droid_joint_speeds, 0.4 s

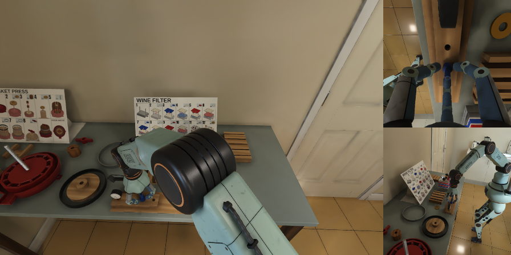R joints -44 49 77 -5 50 77, 426 423 897, -1 0 -100, 86 -50 0, 30, tips 0 -23 146, 20 11 147, -20 11 147. Torso joints 304. Base. Head 1 40. Camera 55 212 1567, 77 2 -64, 3 -100 0

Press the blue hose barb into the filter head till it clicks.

[0.01, 0.05, -0.01, 0.00, -0.04, 0.00, 0.79, 0.000, 0.000, 0.000, 0.000, 0.000, 0.000, 0.000, 0.000, 0.000, 0.000, 0.000, 0.000, 0.000, 0.00, 0.00]
